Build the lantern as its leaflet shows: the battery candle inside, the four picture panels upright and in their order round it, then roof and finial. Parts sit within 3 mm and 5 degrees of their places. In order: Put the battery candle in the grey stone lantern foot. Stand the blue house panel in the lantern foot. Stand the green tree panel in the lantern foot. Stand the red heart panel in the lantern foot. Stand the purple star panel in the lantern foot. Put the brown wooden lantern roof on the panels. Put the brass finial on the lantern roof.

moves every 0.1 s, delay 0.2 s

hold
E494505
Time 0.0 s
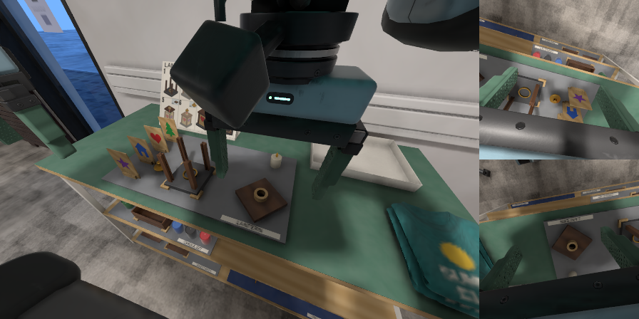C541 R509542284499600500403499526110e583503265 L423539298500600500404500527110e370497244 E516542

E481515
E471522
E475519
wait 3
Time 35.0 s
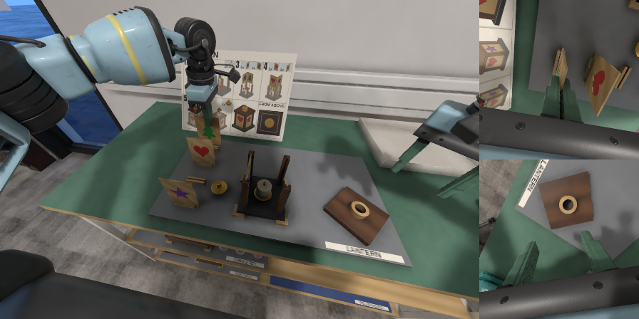C546 R583563296500600500438500578060e635524240 L476573356499600501482501402002e420524303 E510546

L506451494
L512455489
L522466480
L530477473
L535489469
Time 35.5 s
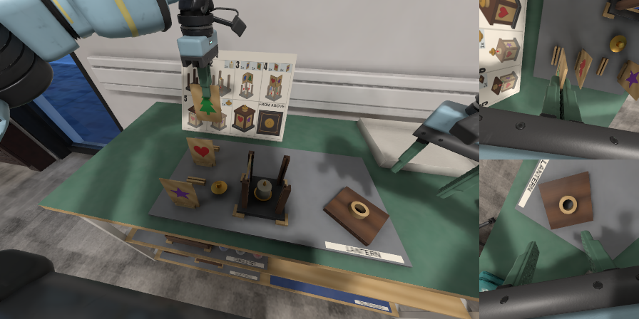C546 R583563296500600500438500578060e635524240 L480548353499600501483501402002e425512300 E510546

L538497467499500500500
L538500466
L537500467
L538500466e520492496
L537501467
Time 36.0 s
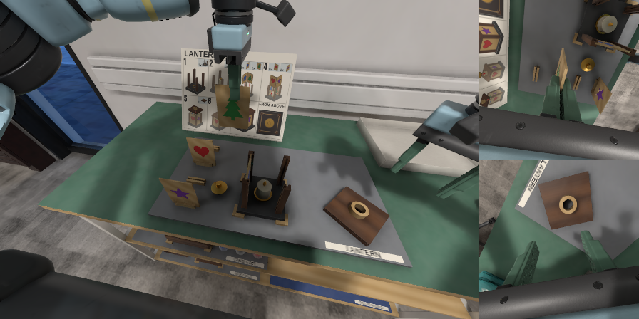C546 R583563296500600500438500578060e635524240 L500544336499600501483500402002e434507299 E510546

L535501469
L531502473
L521507482
L510511491
L503508497
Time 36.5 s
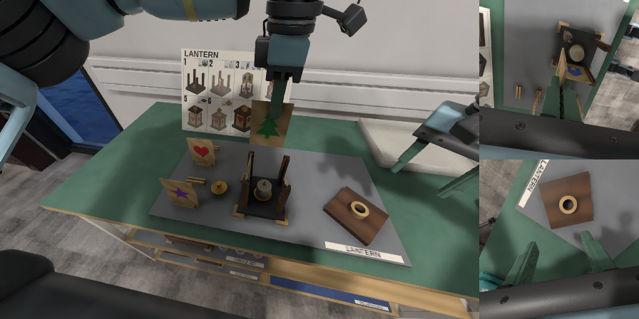C546 R583563296500600500438500578060e635524240 L519545320499600501482501402002e446504297 E510546

hold
hold
L500501500
L499502500
L498504500
L498505500
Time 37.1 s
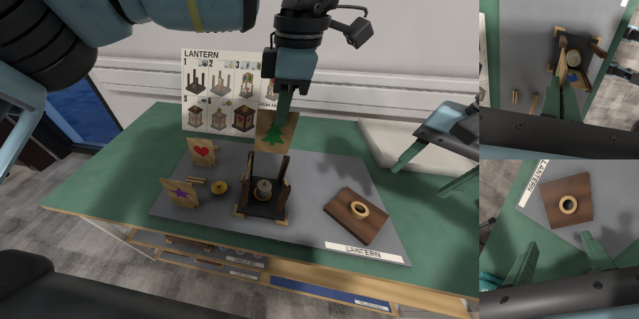C546 R583563296500600500438500578060e635524240 L521548318500600500482500402002e447505297 E510546

L499505500
L500504500
L500504500
L500505500
L500505500
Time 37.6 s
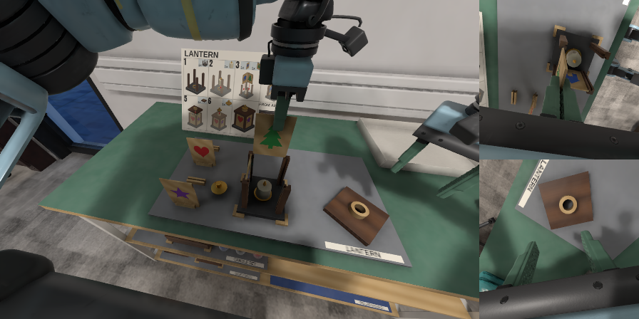C546 R583563296500600500438500578060e635524240 L520550318500600500482500402002e446506298 E510546

hold
hold
hold
L500508500
L500517501
L500527501
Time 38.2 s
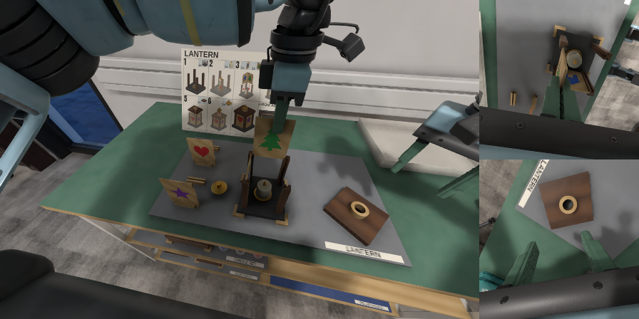C546 R583563296500600500438500578060e635524240 L520552318500600500482500402002e446507298 E510546

L501532500
L501536500e499512505
L500535501e499513505
L500529501e500513505
L500522501
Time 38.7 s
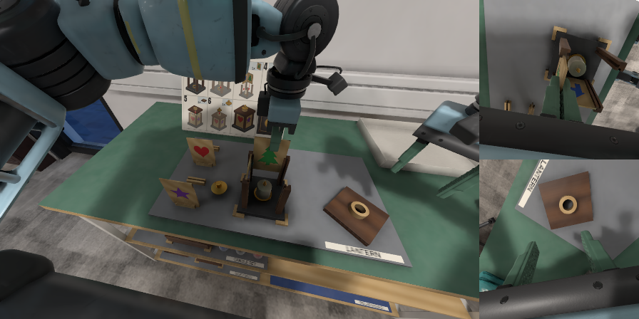C546 R583563296500600500438500578060e635524240 L521567318500600500482500402002e445513301 E510546

L500514500
L500509500
L500505500
L500502501500500501515
hold
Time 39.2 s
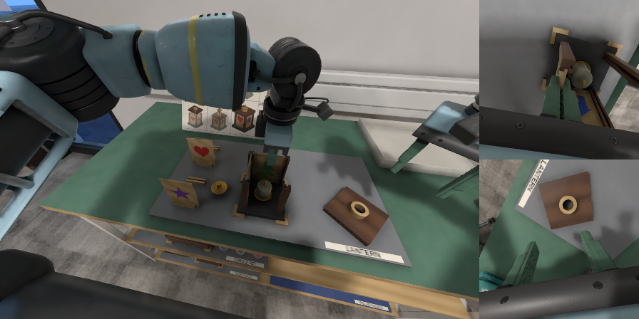C546 R583563296500600500438500578060e635524240 L521578318500600500482500402002e444518303 E510546

L500501500
hold
hold
hold
hold
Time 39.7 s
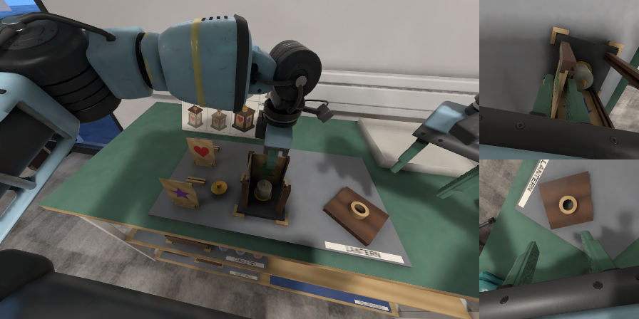C546 R583563296500600500438500578060e635524240 L521578318499600500482500402017e445519303 E510546

L500490500
L498481501
L491476504
L482477508
L469486514
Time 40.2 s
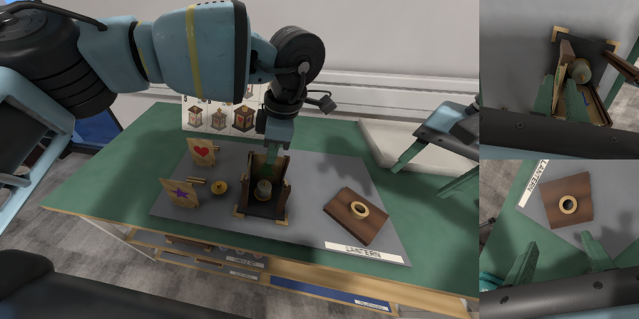C546 R583563296500600500438500578060e635524240 L520573319499600500482500402017e445517302 E510546

L458497518499500499507
L453502521
L453503521500500500500e461503497
L454503521e464502495
L455502520e466504494
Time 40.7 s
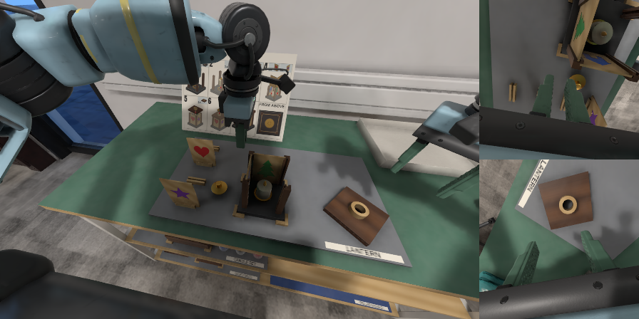C546 R583563296500600500438500578060e635524240 L499568327500600500482500402017e428516302 E510546

L457503519
L461505518
L473509513500501500500
L485510507
L493507503
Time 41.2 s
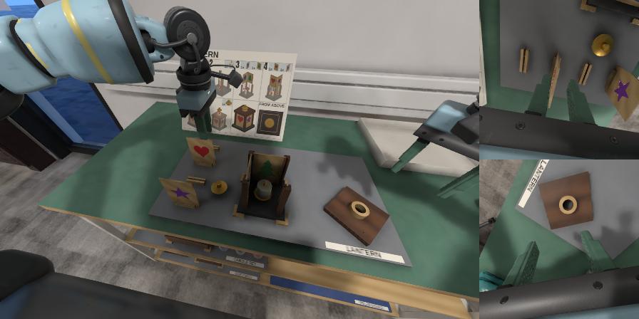C546 R583563296500600500438500578060e635524240 L476570337500600500482500402024e410518298 E510546

hold
hold
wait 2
L500508499501499500500
L499516499
L499519500500499500500
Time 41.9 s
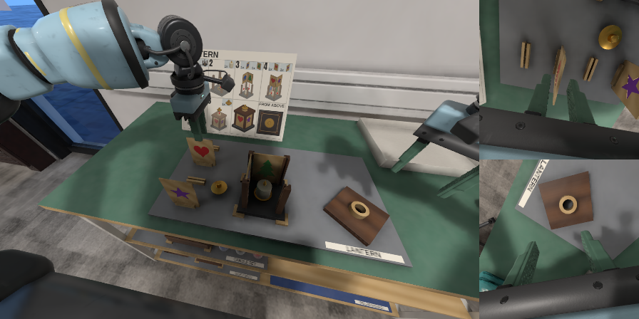C546 R583563296500600500438500578060e635524240 L473573338500600500481500402024e407520298 E510546

L500517500
L500513500
L500507500
L500503500
hold
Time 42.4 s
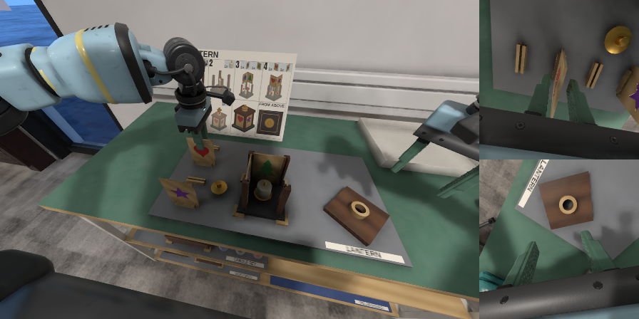C546 R583563296500600500438500578060e635524240 L473581338500600501483500402024e406524298 E510546

hold
L500500500500500500476
hold
hold
hold
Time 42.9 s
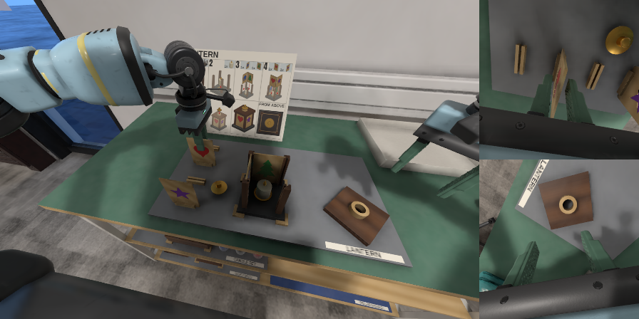C546 R583563296500600500438500578060e635524240 L473582338500600501483500402012e406525298 E510546

hold
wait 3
L500491500
L500481500e501487497
L500472500e501484496
L500465499
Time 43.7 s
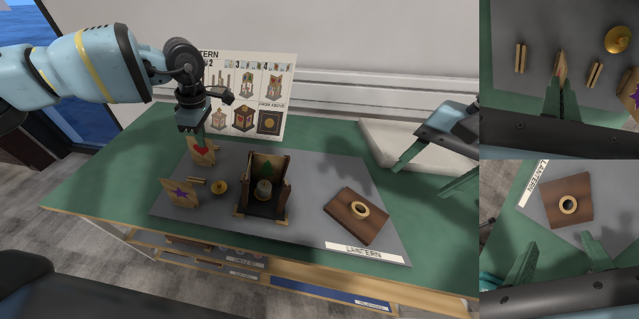C546 R583563296500600500438500578060e635524240 L473579338500600500483500401002e406524298 E510546

L500458499
L502453499
L507452494
L513454487
L522467477e515479496
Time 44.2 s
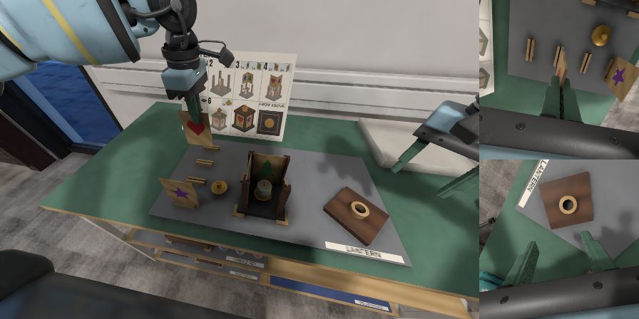C546 R583563296500600500438500578060e635524240 L474557338500600500483500401002e408515296 E510546

L530480470e517482497
L535491466e519487499
L536497465e521490500
L536500465e523491500
L536500464e525491500
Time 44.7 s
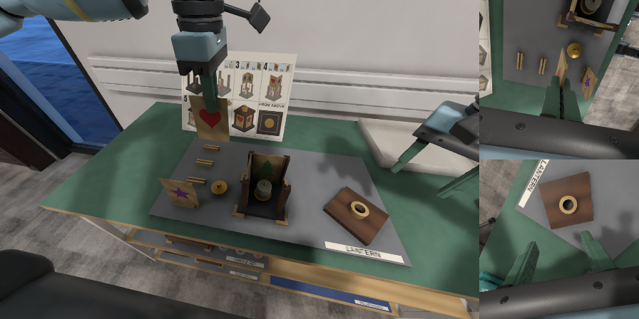C546 R583563296500600500438500578060e635524240 L489544323499600501483501401002e417505295 E510546

L536500464e527491499
L536500465499501500500e529491498
L534501467
L530502470
L520508481
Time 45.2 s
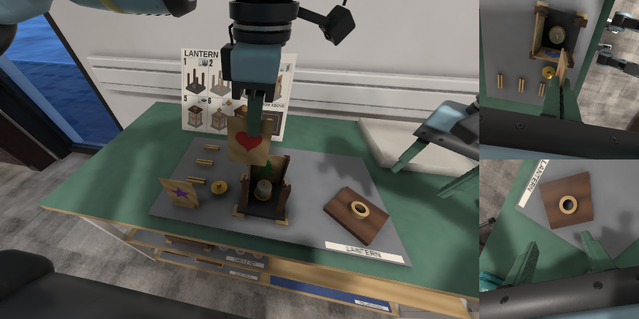C546 R583563296500600500438500578060e635524240 L509544304499600500482500402002e431500295 E510546

L510511491
L503508497
L500503500
hold
L500500500
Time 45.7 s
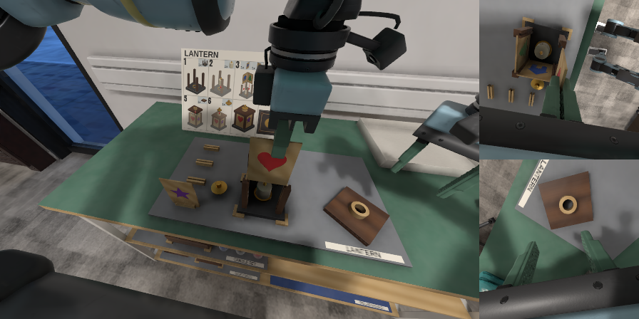C546 R583563296500600500438500578060e635524240 L517548297500600500482500402002e440499294 E510546

hold
L500502500
L501503501
L501504501500499500500
L500504501
L500504500
L500504500
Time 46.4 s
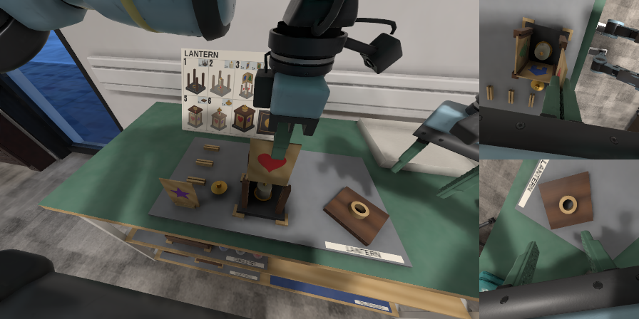C546 R583563296500600500438500578060e635524240 L517549297500600500483500402002e440500295 E510546

L500504500
L500504500
hold
L500501500
hold
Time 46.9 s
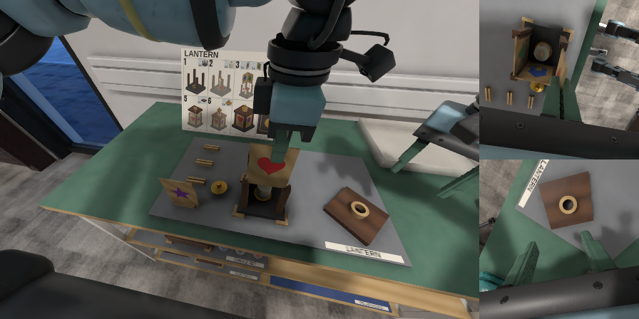C546 R583563296500600500438500578060e635524240 L517551297500600500483500401002e440501295 E510546

hold
L500508500
L500517500
L500527501
L499532501e500511506
L499536501e500512506
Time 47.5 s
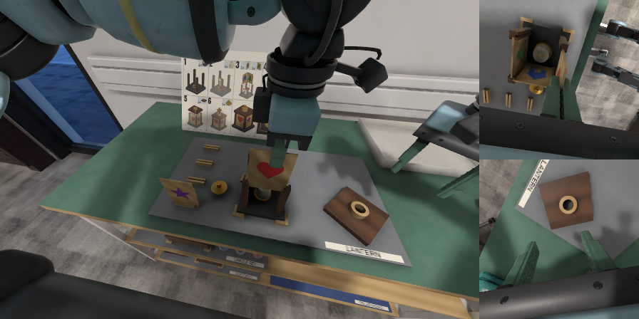C546 R583563296500600500438500578060e635524240 L517555297500600500483500401002e440503297 E510546

L500535500
L500529500
L500522501
L500515501
L500509500
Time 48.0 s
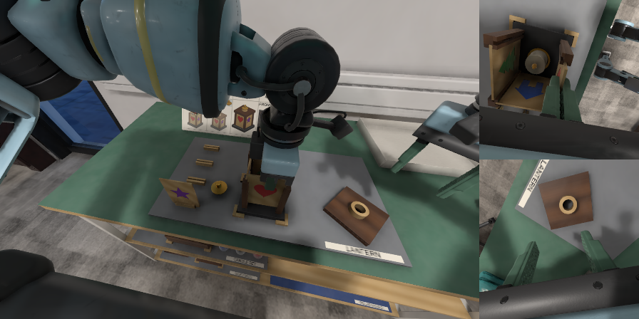C546 R583563296500600500438500578060e635524240 L517573297500600500483500402002e440510300 E510546

L500505500
L500502500500501500515
hold
L500501501
hold
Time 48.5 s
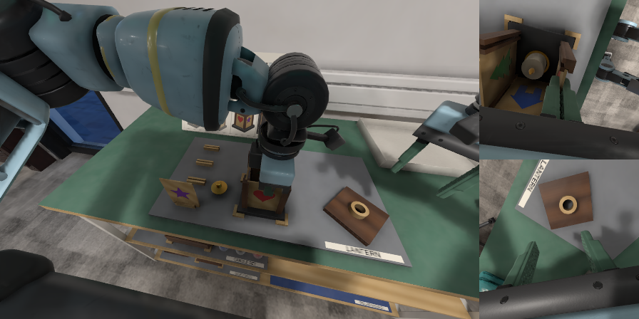C546 R583563296500600500438500578060e635524240 L517578297500600500482500402006e440512301 E510546

hold
hold
L500491500
L498481500
L491476500
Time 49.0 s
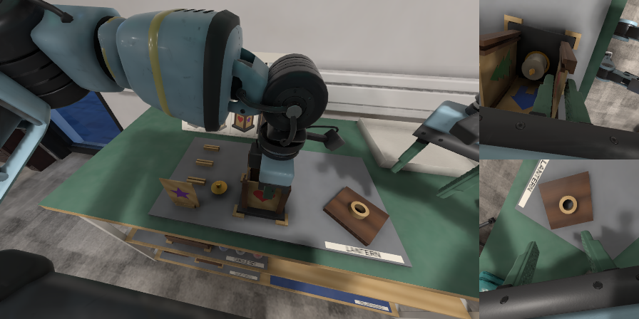C546 R583563296500600500438500578060e635524240 L517578297500600500482500402017e440512301 E510546

L481477501
L466486504
L455497505500500500507e456498495
L450502505
L449503505
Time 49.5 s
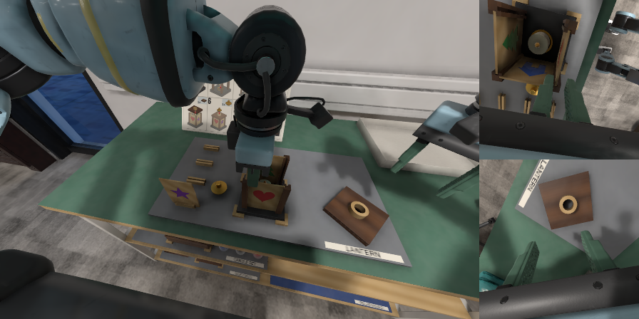C546 R583563296500600500438500578060e635524240 L506568298500600500482500402017e430508299 E510546

L449503505
L450503505e453508485
L453504505e457508483
L459506505
L472509503
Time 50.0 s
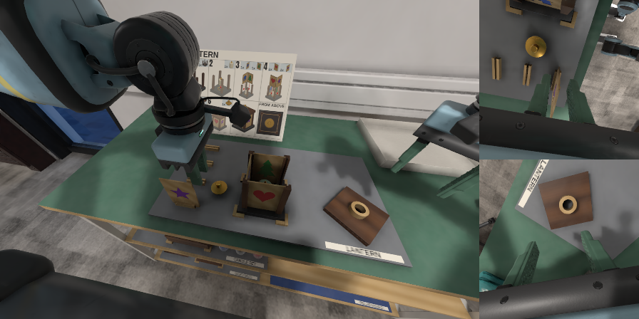C546 R583563296500600500438500578060e635524240 L478569301500600500482500402024e403512293 E510546

L484510502
L493507501
hold
hold
hold
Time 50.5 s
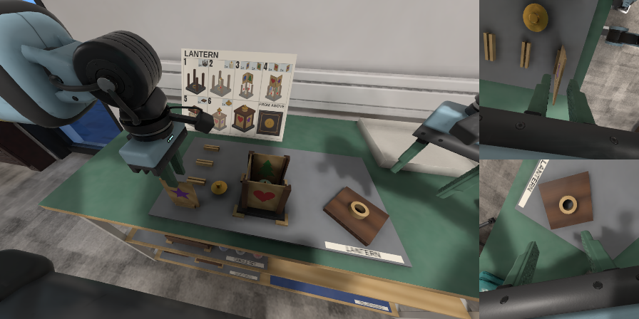C546 R583563296500600500438500578060e635524240 L467573302500600500482500402024e390517287 E510546

hold
L500507500
L500515499
L500518499
L500516500
L499512500
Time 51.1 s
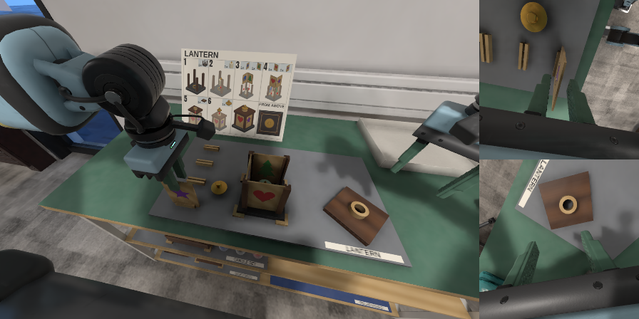C546 R583563296500600500438500578060e635524240 L467577301500600500482500402024e390518288 E510546

L500508500
hold
hold
L500500500500499500476
hold
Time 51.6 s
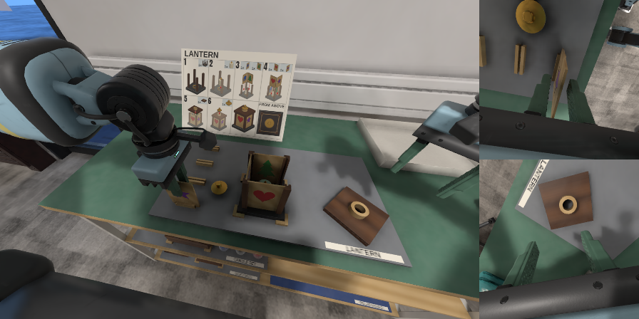C546 R583563296500600500438500578060e635524240 L467582302500600500482500402024e390521289 E510546

hold
hold
hold
hold
L500490500e500491497
L500480500500502500500
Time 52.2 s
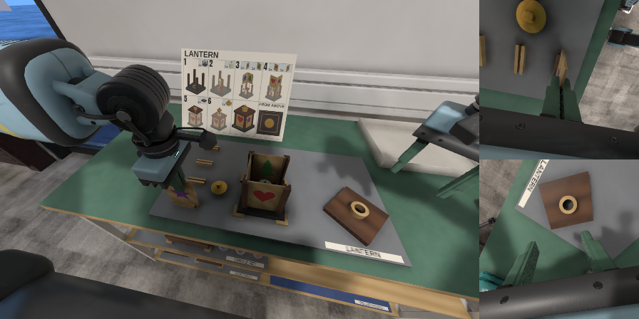C546 R583563296500600500438500578060e635524240 L467582301500600500483500401002e390521289 E510546

L500471500501507500500
L500467499500513500500
L500464499500517500500
L500464500500518501500
L502464500500519501500e505485497
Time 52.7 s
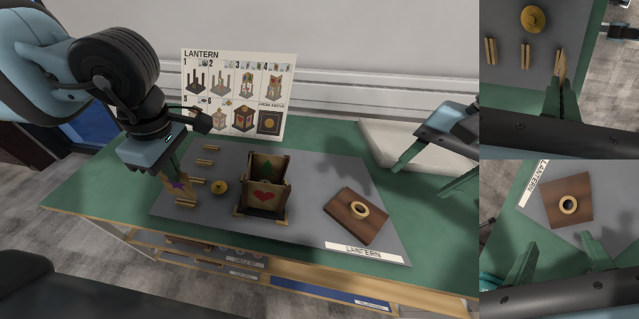C546 R583563296500600500438500578060e635524240 L467570301500600501473501404002e390516287 E510546

L505467500500519500500e507486498
L509471500500518500500e510488501
L513476500500518500500
L518481501500518500500
L523486501500518500500
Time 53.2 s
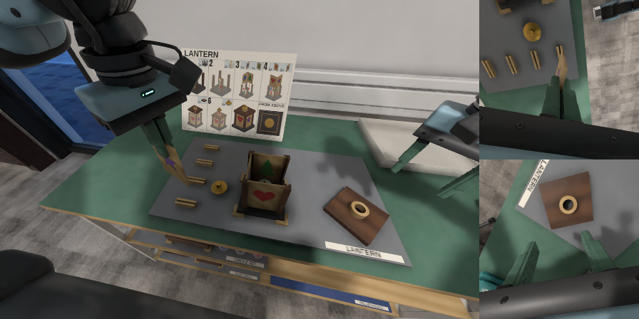C546 R583563296500600500438500578060e635524240 L469551302500600501441501419002e394509286 E510546

L528491501500518500500
L533495501500519500500
L536498501500519500500e534494511
L537500501501518500500e535494509
L537500501501518500500e535498509
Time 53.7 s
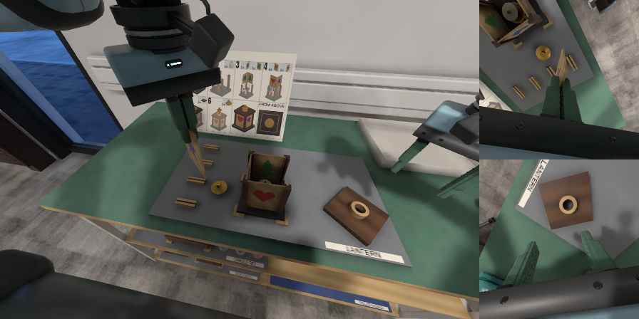C546 R583563296500600500438500578060e635524240 L483544302500600500417500445002e407506292 E510546

L537500501500518500500e536500508
L538500501500518499500e536500506
L538500501500519499500
L537500501501519500500
L537500501501518500500
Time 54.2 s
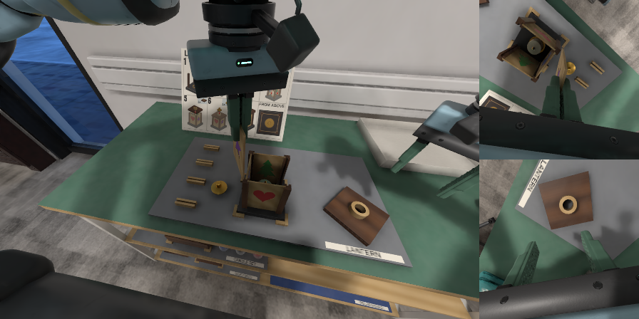C546 R583563296500600500438500578060e635524240 L503544303500600500403500477002e427504297 E510546

L537500501500518499500
L535502501500517499500
L524507501501512500500
L513511501501506500500
L505508501
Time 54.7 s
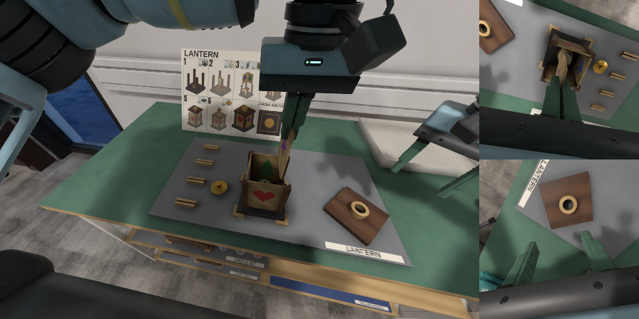C546 R583563296500600500438500578060e635524240 L524545304501600500401501512002e448506298 E510546

hold
hold
hold
L500501500
L500503500
L500504500
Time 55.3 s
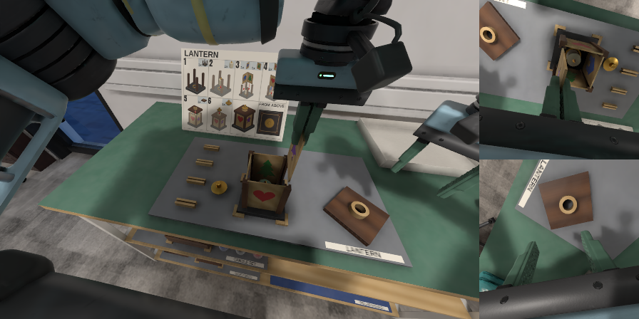C546 R583563296500600500438500578060e635524240 L527548304501600501402500517002e451508298 E510546

L500504500
L500504499e499499500
L500505499e499499500
L500504500
L500504501
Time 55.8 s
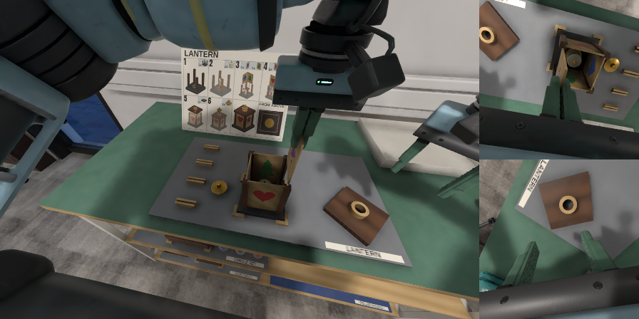C546 R583563296500600500438500578060e635524240 L527550304501600501402500517002e451509298 E510546

L500503501
L500502500
hold
hold
L499508500
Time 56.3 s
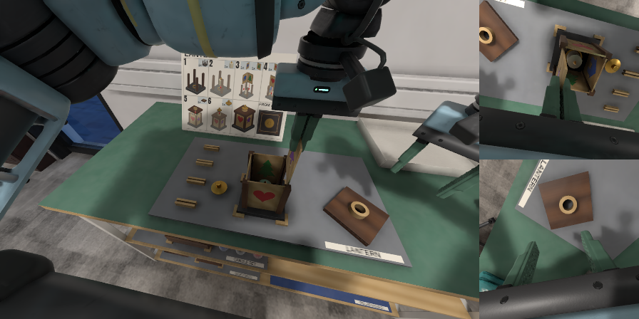C546 R583563296500600500438500578060e635524240 L527552304501600501402500517002e450509299 E510546

L499517500
L500526501499500501500
L500532501
L500537501
L500535501500499500500
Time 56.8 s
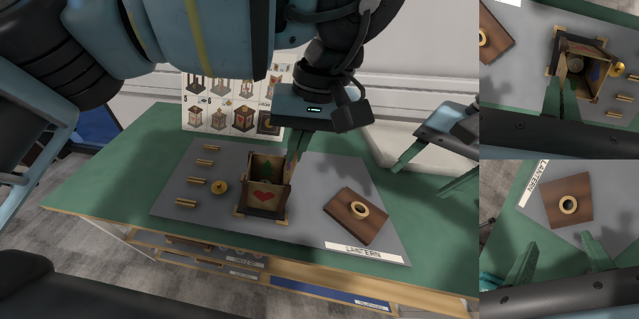C546 R583563296500600500438500578060e635524240 L527560304500600500402500517002e450513300 E510546

L500529500e500510503
L500521500e499507502
L499514500
L499509500
L500505501
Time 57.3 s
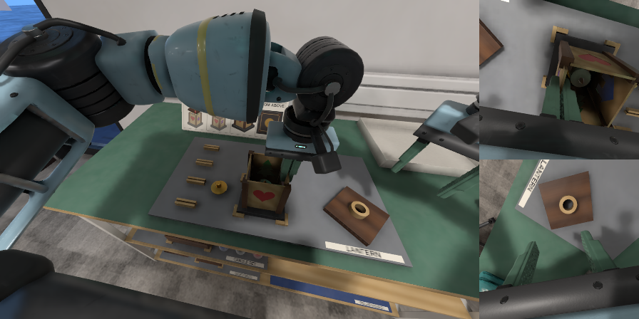C546 R583563296500600500438500578060e635524240 L527576304500600500401500517002e450520303 E510546

L500502501499500500515
L500501500500500500500
L500500500
hold
hold
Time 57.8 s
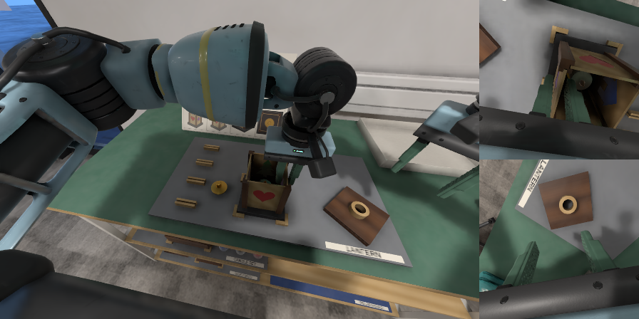C546 R583563296500600500438500578060e635524240 L527578304500600500401500517017e449522303 E510546

hold
L500490500
R500502500 L499480500499499500500
R498509500 L494474500499493500500
R495520501 L487475502498487499500
R492533502 L475483505497484498500
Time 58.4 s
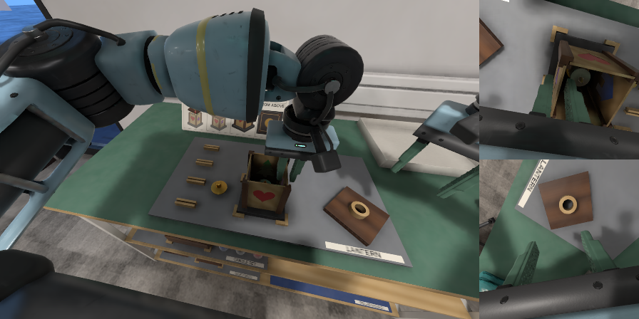C546 R583563296500600500438500578060e635524240 L527573304500600499401500516017e449520303 E510546

R489543503 L464492508497482498519
R487546503e498513509 L460496509497482499500e457498500
R488543503e497511509 L460496508497482499500e458496497
R490532502 L460496508497482499500
R492521502 L460496509497482499500
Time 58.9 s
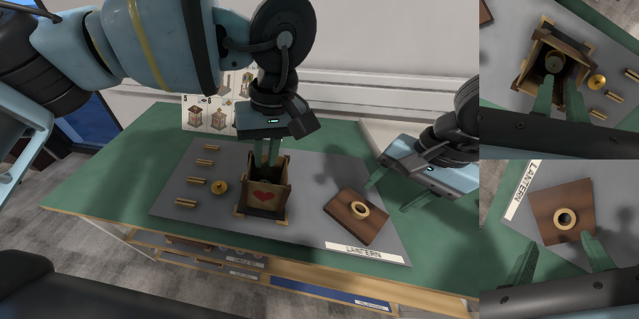C546 R578582296500600499438501578060e635530243 L512565307503600496401503486017e433517302 E510546

R495510501 L460496509497482499500
L461496509497482499500
L461496509497482499500
L460496509497482498500e462502485
L460496509497482498500
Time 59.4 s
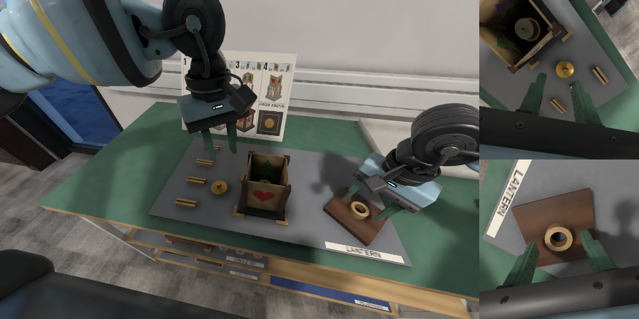C546 R575592297500600500438500578060e634534247 L490563312508599492412504453036e411518298 E510546

L460496509497482499500
L461495509497482499500
L462496509497483499500
L461497510497482499500
L464499509497483499500e475505481
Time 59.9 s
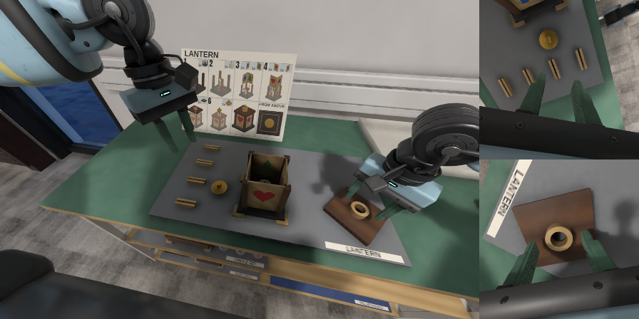C546 R575592297500600500438500578060e634534246 L468561316514599491433503425036e391521289 E510546

L473505507498486499500e481503484
L484509504498490499500e488507491
L493507502499495500500e494505496
hold
L500500500
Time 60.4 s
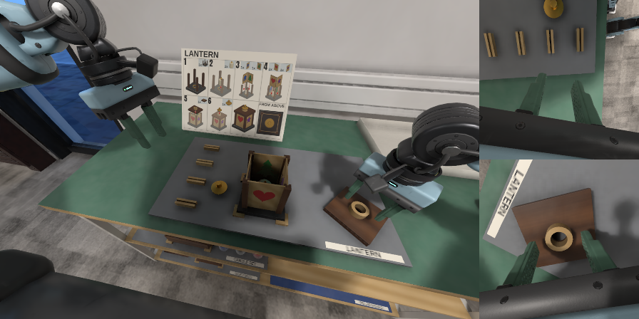C546 R575592297500600500438500578060e634534247 L451562320519598491457500410036e379524280 E510546

hold
R500501500
R501506500
R502511500500500499500
R501513500
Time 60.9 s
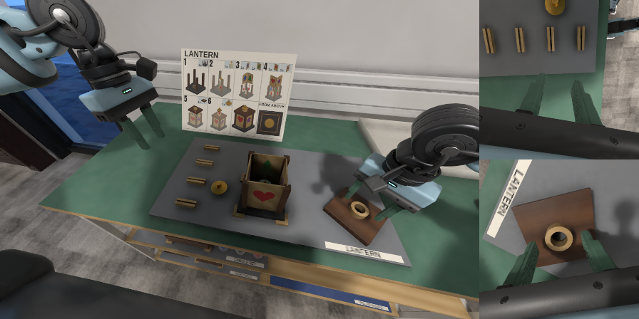C546 R575593297500600500438500578060e634534247 L451563320519598491458500409036e379524280 E510546

R500511501
R500508501
R500505500
hold
hold
